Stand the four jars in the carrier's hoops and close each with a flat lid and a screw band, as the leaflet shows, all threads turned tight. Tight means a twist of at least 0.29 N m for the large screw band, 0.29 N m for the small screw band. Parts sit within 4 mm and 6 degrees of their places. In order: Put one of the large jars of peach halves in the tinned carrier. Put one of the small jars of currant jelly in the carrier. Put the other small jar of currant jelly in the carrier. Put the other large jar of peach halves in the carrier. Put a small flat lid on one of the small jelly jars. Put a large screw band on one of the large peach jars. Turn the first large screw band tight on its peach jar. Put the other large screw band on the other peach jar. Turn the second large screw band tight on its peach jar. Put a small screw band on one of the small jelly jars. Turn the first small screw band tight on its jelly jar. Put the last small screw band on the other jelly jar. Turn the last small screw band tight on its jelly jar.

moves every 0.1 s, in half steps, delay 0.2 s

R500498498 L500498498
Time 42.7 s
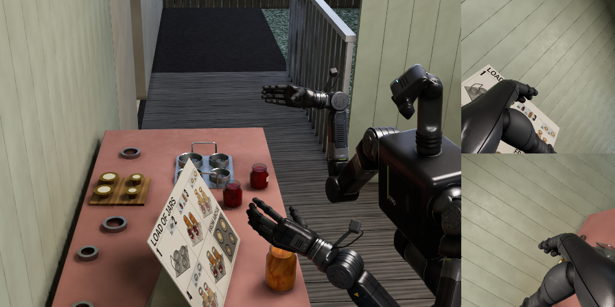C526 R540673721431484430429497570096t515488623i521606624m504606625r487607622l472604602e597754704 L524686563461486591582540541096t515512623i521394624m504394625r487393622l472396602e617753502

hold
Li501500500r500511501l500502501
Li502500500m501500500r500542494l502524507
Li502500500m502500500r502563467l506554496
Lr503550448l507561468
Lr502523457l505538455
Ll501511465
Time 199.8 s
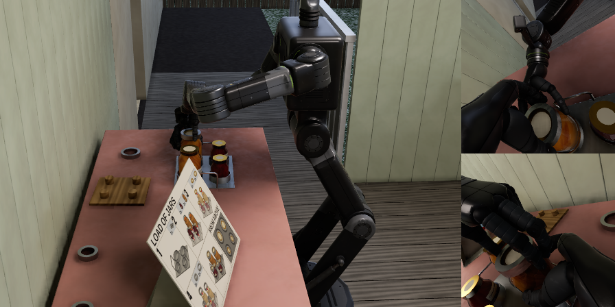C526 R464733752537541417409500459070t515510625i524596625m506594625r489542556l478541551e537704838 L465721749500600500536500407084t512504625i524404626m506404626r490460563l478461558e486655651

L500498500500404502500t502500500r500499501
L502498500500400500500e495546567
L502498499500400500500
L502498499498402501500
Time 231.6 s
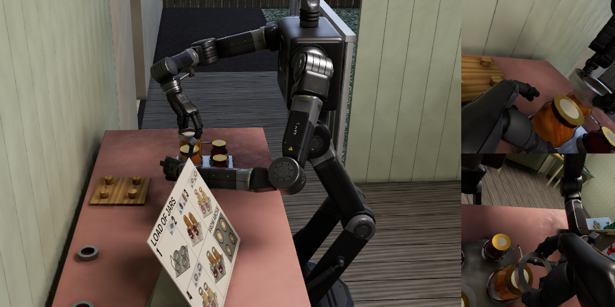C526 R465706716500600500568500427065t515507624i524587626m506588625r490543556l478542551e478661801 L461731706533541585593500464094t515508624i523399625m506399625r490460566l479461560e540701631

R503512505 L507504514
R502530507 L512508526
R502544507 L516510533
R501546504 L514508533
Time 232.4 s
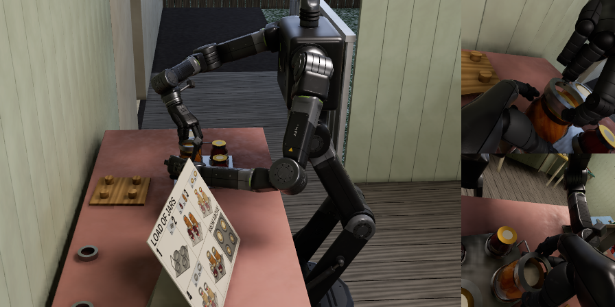C526 R465718717500600500568500427065t515507624i524587626m506588625r490543556l478542551e480668801 L464734714533541585593500464094t515508624i523399625m506399625r490460566l479461560e541704634

hold
hold
Lt500498500i500503500m500503500
Lt500492500i500509500m500508500
Lt500489500i500512500m500512500
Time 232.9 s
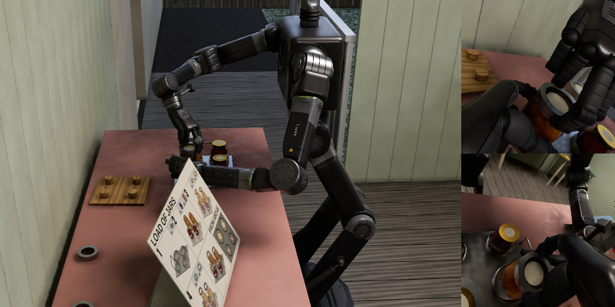C526 R465720717500600500568500427065t515507624i524587626m506587625r490543556l478542551e480669801 L464734715533541585593500464094t515508624i523399625m506399625r490460566l479461560e541704634

Lt500490500i500511500m500512500
Lt500493500i501500500m500501500
R501500502t502536493i499484499 Lt500486501i500506501m500506500r500500499l500499499
Lt501469498i499515500m500514498r500500497l501500497
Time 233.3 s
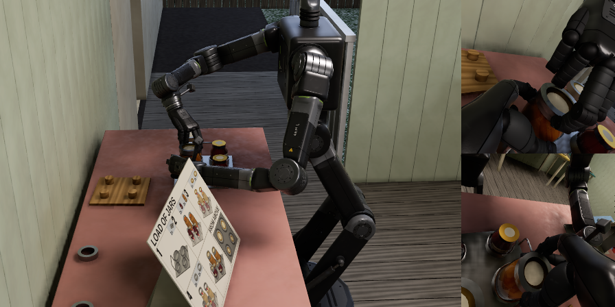C526 R465720717500600500568500427065t515507624i524587626m506587625r490543556l478542551e480669801 L464734715533541585593500464075t515498624i524408625m506408625r490460566l479461560e541704634

Lt502457494i498523499m499522497l501500497
R501500502500502500500 Lr500500497l501499497
R501500502500512500500 Lt503456492i499524498m499523496r500500497l501500497
R501500502500526500500t502535494i498485499e502500523 Ll500500498
R501500502500544500500 Lr500500497l500500498
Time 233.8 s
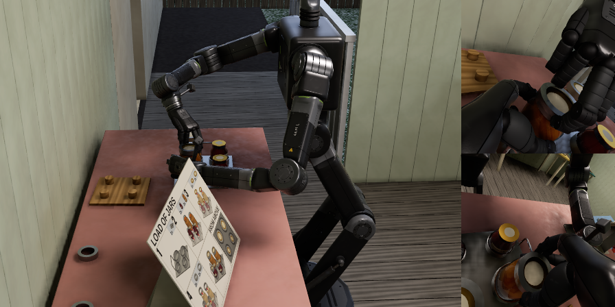C526 R465720717500600500568500427065t515507624i524587626m506587625r490543556l478542551e481669801 L464734715533541585593500464072t515497625i523409626m506409625r491460563l479461557e541704634

R503502503500562500500
R503502503500578500500 Lr500500497l500499498
R503502503500588500500
R503502503500592500500t503534494m499481496
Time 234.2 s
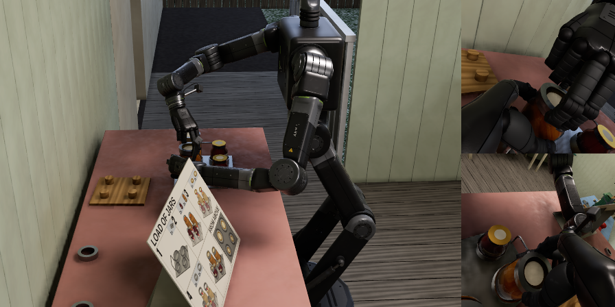C526 R465720717500600500545500411065t515507624i524587626m507587625r490543556l478542551e482669808 L464734715533541585593500464072t515496625i524409625m506409625r491460560l479460554e541704634

R503502503500592500500e517518529 Lr499499499l500499499
R503502503500592500500
R503502503500596500500
R504502501500598502500 Lr500498499l500499499
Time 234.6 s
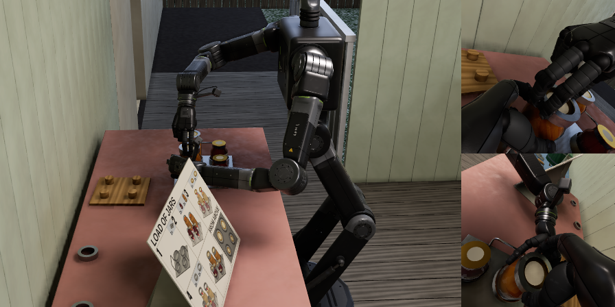C526 R465720717500600500484500401065t515507624i524587626m506587625r490543556l478542551e485670817 L464734715533541585593500464072t515496625i524409625m506409625r490460558l479459552e541704634

R502502500500598502500
R502502500500600500500
R502502500502602500500
R501500502502578500500e505528433
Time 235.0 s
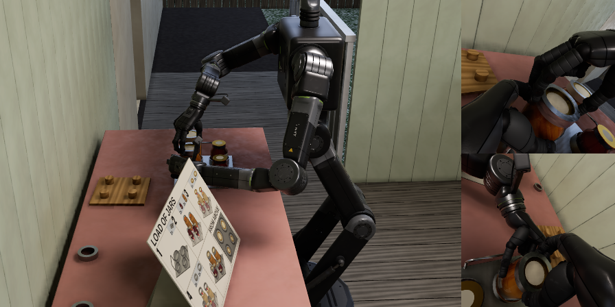C526 R465720717500600500426500433065t515507624i524587626m506588625r490543556l478542551e488680813 L464734715533541585593500464072t515496625i524409625m506409625r490458556l478458551e541704634

R503500503502540500500
Rt502533495
hold
hold
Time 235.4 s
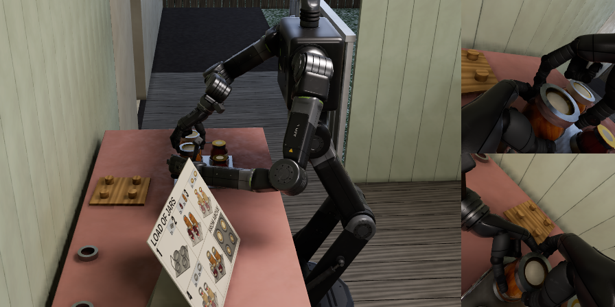C526 R465720716500600500402500478065t515507624i524587626m506588625r490543556l478542551e489686801 L464734715533541585593500464072t515496625i524409625m506409625r490458556l478458551e541704634

R501500502500498500500t501524498i499490500m500487499
Rt500507500i500497500m500496500
R503500503500496500500t500499500i500501500m500501500
R503500503500492500500t500499500i500501500m500501500
